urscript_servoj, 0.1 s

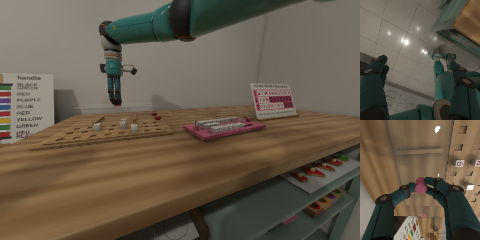R joints 115 47 -79 43 -85 89 48, 700 -246 96, 10 0 -100, -88 46 -9, 16, tips 0 -17 145, 12 17 146, -12 16 147. L joints 44 107 27 124 -48 115 -32, 289 332 258, 0 0 -100, 0 -100 0, 126, tips 0 75 145, 12 -74 147, -12 -74 147. Torso joints 399. Base. Head -46 14. Camera 163 -67 136, 68 -70 -24, -72 -70 0
servoj([2.0143, 0.8274, -1.3718, 0.7524, -1.4845, 1.5481, 0.8449]) # right
rq_move(222) # right
set_thumb([0.000, -0.017, 0.145]) # right
set_index([0.012, 0.017, 0.146]) # right
set_middle([-0.012, 0.016, 0.147]) # right
servoj([0.7603, 1.8658, 0.4759, 2.1691, -0.8454, 1.9996, -0.5648]) # left
rq_move(0) # left
set_thumb([0.000, 0.075, 0.145]) # left
set_index([0.012, -0.074, 0.147]) # left
set_middle([-0.012, -0.074, 0.147]) # left
set_torso([0.399])
set_base([0.000, 0.000, 0.0000])
set_head([-0.7999, 0.2451])

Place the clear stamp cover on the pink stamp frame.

servoj([1.9901, 0.9997, -1.3576, 1.0364, -1.4744, 1.5479, 0.9479]) # right
rq_move(253) # right
set_thumb([0.000, 0.003, 0.136]) # right
set_index([0.012, 0.002, 0.140]) # right
set_middle([-0.012, -0.001, 0.140]) # right
servoj([0.7608, 1.8644, 0.4770, 2.1702, -0.8451, 2.0008, -0.5631]) # left
set_base([0.000, 0.000, -0.0001])
